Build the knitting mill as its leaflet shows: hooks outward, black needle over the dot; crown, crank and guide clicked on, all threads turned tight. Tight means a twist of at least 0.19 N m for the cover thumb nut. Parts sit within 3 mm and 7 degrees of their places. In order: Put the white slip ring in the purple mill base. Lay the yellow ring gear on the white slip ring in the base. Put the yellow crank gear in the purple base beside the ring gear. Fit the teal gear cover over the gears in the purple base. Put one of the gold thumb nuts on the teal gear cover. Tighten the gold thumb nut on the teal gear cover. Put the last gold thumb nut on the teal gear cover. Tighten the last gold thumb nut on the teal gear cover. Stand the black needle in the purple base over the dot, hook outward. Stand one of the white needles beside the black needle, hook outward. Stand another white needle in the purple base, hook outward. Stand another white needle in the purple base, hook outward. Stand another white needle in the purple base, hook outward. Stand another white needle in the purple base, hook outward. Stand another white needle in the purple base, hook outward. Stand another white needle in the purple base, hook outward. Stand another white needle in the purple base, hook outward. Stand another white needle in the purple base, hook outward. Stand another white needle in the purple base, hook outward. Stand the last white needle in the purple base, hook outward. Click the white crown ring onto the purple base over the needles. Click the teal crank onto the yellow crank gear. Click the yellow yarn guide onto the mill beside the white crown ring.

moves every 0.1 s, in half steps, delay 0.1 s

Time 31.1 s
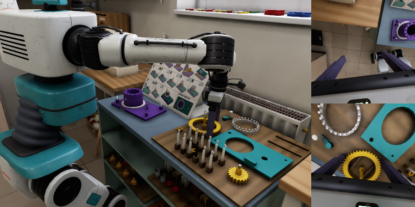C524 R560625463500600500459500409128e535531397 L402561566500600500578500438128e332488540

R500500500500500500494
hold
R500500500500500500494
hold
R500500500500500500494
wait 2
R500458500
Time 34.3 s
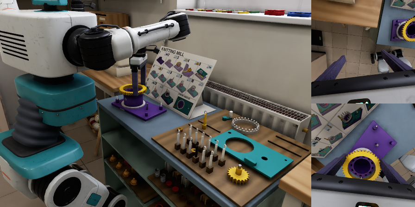C524 R480607525500600500475500403118e516522461 L402561566500600500578500438128e332488540

hold
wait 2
R502500498
hold
R502500500
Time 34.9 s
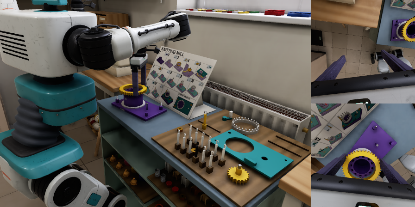C524 R480607524500600500475500403118e517522461 L402561566500600500578500438128e332488540

hold
hold
R500516500
R500532500
R500526500
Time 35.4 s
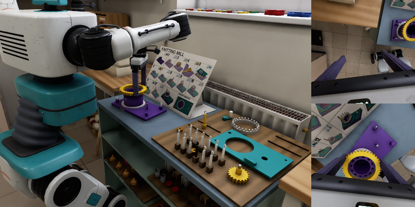C524 R480608524500600500475500403118e517523461 L402560566500600500578500438128e332488540

R500512500
R500506500
R500506500
R500504500
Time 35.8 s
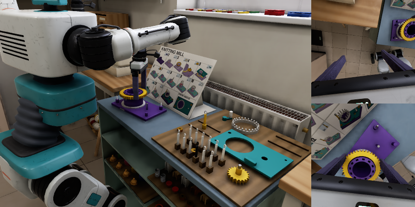C524 R480612524500600500475500403118e517525461 L402561566500600500578500438128e332488540

hold
hold
R500520500
R500540500
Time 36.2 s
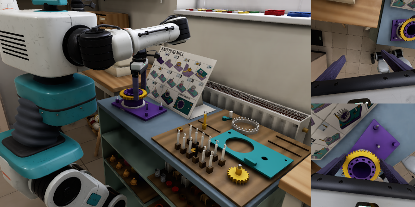C524 R480613524500600500475500403118e517526461 L402561566500600500578500438128e332488540

R500548500
R498544500
R498530500
R500514500
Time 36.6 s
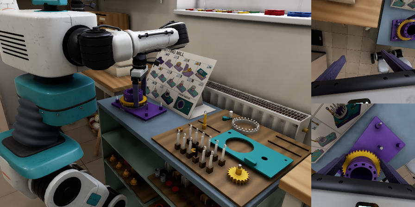C524 R480622524500600500475500403118e516531463 L402561566500600500578500438128e332488540

hold
hold
R500500500500500500510
hold
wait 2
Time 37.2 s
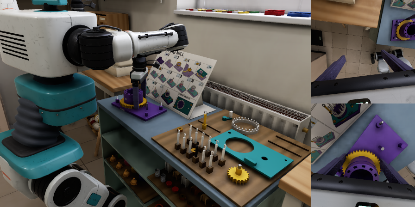C524 R480624524500600500475500403118e516532463 L402561566500600500578500438128e332488540

hold
hold
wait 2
R500464500
R500428500
